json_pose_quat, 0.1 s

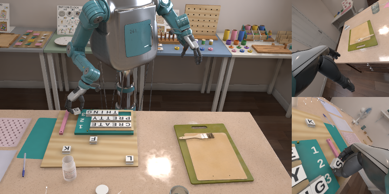R 131 -451 70, 1 0 -100, -23 -97 0, 32, tips 15 23 125, 21 70 126, 4 70 126. L 368 180 289, 0 0 -100, -100 0 0, 96, tips 15 12 123, 21 -106 124, 4 -106 125. Base. Camera 1261 -1027 960, -60 59 -54, 67 74 5
{"right": {"position": [0.131, -0.451, 0.070], "rotation": [0.001, 0.993, -0.115, 0.005], "gripper": 0.032, "thumb": [0.015, 0.023, 0.125], "index": [0.021, 0.070, 0.126], "middle": [0.004, 0.070, 0.126]}, "left": {"position": [0.368, 0.180, 0.289], "rotation": [0.000, -0.707, 0.707, 0.000], "gripper": 0.096, "thumb": [0.015, 0.012, 0.123], "index": [0.021, -0.106, 0.124], "middle": [0.004, -0.106, 0.125]}, "base": [0.000, 0.000, 0.000]}

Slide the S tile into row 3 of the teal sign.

{"right": {"position": [0.125, -0.437, 0.069], "rotation": [0.000, 0.962, -0.272, 0.001], "gripper": 0.017, "thumb": [0.016, 0.027, 0.124], "index": [0.021, 0.067, 0.125], "middle": [0.004, 0.069, 0.125]}, "left": {"position": [0.368, 0.180, 0.290]}}
